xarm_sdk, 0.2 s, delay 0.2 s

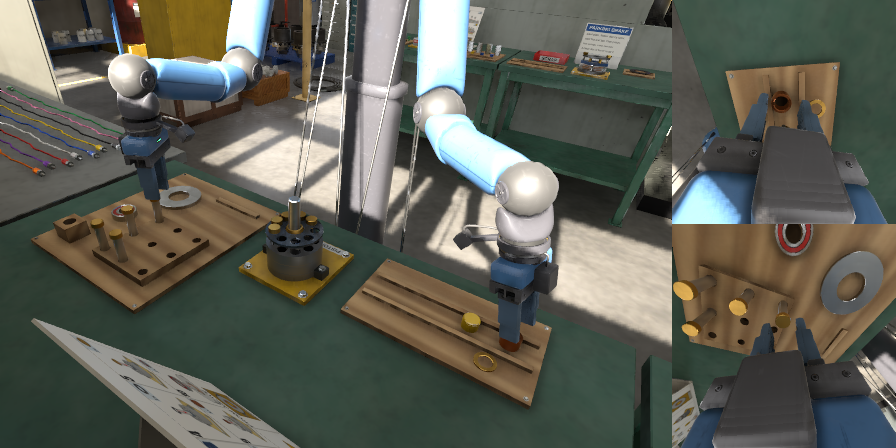R 529 -147 97, 0 0 -100, -86 -51 0, 34. L 412 564 50, 6 25 -97, 97 -25 0, 44. Base. Camera 956 550 516, -71 -43 -55, -55 83 5
right.set_servo_cartesian([528.5, -147.1, 96.5, 179.8, 0.0, -59.7])
right.set_gripper_position(303)
left.set_servo_cartesian([411.9, 563.8, 50.0, -180.0, -14.7, 75.5])
left.set_gripper_position(400)
base.move(0.0, 0.0, 0.0)

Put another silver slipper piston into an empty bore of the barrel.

right.set_servo_cartesian([528.7, -147.0, 86.2, 179.9, -0.1, -59.7])
left.set_servo_cartesian([411.8, 563.9, 50.0, -179.9, -14.7, 75.5])
left.set_gripper_position(405)
